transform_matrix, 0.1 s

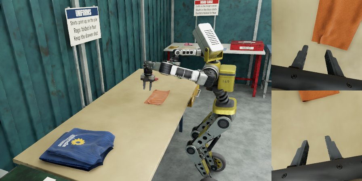R 436 -296 957, 12 22 -97, 99 0 13, 41. L 534 133 952, 8 0 -100, -100 -1 -8, 42. Base. Camera -102 1711 1620, 40 -84 -37, -91 -41 -5
right matrix: -0.032 0.992 0.124 0.436 0.975 0.004 0.221 -0.296 0.219 0.128 -0.967 0.957; gripper: 0.041
left matrix: 0.009 -0.997 0.083 0.534 -1.000 -0.009 0.004 0.133 -0.003 -0.083 -0.997 0.952; gripper: 0.042
base: 0.000 0.000 0.000

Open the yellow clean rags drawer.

right matrix: -0.035 0.990 0.138 0.415 0.978 0.006 0.208 -0.330 0.205 0.142 -0.968 0.956; gripper: 0.044
left matrix: 0.009 -0.996 0.083 0.534 -1.000 -0.008 0.005 0.133 -0.004 -0.083 -0.997 0.952
